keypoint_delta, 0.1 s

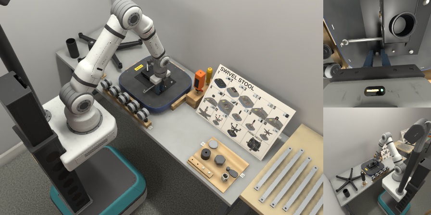R -9 1211 1074, -3 100 -3, 71 5 71, 22. Base. Camera 1965, 0 79 62, 100 0 0

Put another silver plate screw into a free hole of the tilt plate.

R500492500 B500500500
